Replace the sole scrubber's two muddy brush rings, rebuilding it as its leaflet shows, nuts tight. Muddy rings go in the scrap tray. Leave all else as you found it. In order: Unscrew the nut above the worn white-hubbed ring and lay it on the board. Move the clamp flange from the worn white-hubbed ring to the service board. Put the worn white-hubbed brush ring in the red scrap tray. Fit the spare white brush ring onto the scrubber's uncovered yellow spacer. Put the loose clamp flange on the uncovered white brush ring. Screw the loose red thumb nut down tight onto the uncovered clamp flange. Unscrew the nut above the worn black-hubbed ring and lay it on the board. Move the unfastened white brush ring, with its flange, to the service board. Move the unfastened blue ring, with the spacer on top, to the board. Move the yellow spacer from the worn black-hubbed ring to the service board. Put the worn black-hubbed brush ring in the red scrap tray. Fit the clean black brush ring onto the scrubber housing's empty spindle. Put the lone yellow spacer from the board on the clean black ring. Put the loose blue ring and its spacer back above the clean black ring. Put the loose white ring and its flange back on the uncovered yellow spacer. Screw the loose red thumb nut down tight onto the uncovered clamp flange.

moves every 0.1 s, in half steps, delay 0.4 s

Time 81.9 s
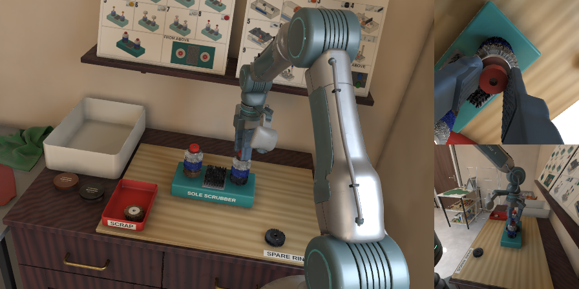C533 R541675503502600495525495403027e556555429

R492500506501610501500
R495500509503612503500
R496500510503612503500
R499500510501612501500
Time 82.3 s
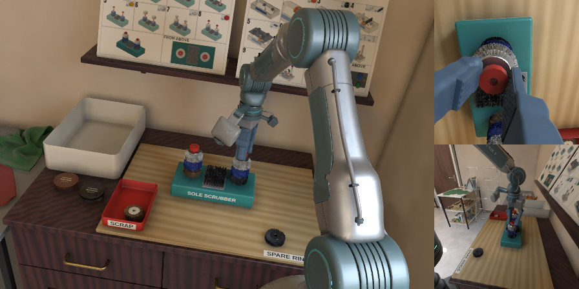C533 R538675503498600495447495416027e556555430

R502500510501612501500
R505500510501612501500
R508500510501612501500
R509500508501612501500
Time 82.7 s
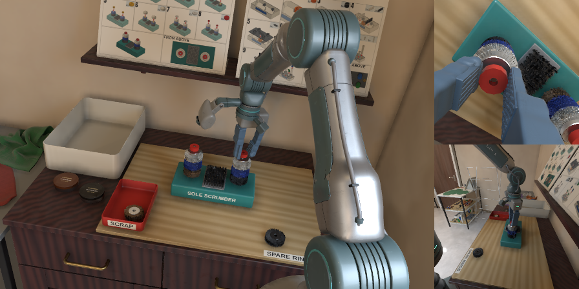C533 R537675506495600499402495481027e556555430

R510500507501604501510
R509500502503566500500
hold
R503500497501504501500
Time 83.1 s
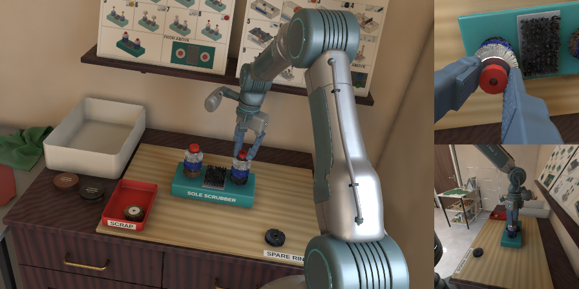C533 R537675509496600503426496567027e556556430

R503498497500498500500
R500498497500490500500
R496498499500474500500
R491498495500442500500
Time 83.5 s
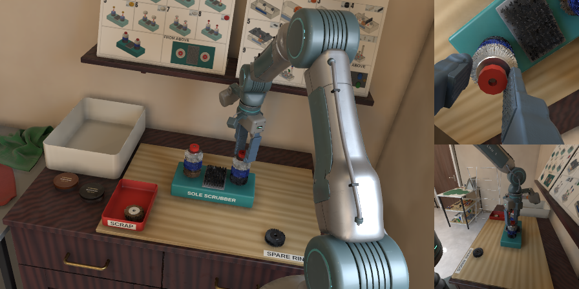C533 R538675509498600504448495585037e556556430

R491496489500410500500
R492496485500396500500
R496496483500392500500
R499498480500392500500
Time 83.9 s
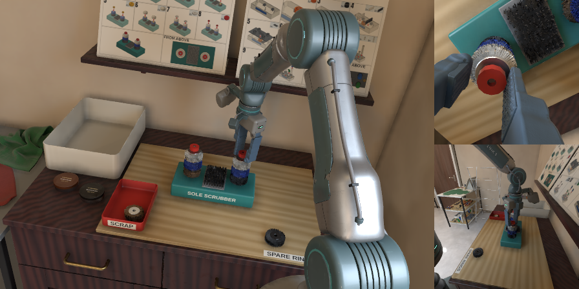C533 R538676509497600504437495578037e556556430

R502496480499392501500
R505496483499392501500
R509496484500392500500
R512498484499392499500
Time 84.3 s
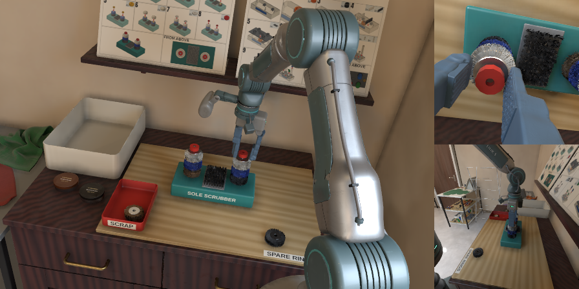C533 R536676507495600501401495513037e555555430

R515496486499392499500
R517496491500392500500
R517496493500392500500
R517498496499392499500
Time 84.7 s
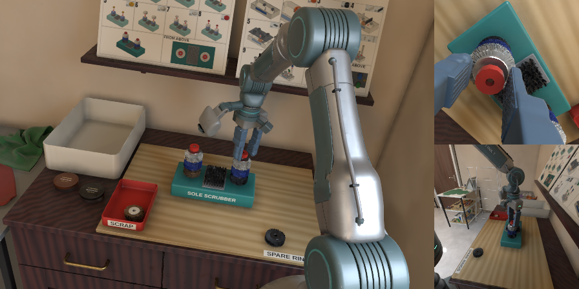C533 R537675503496600497428495431037e556555429

R517498499500392497500
R517498502501392499500
R516496503500392500500
R515496508500392500500
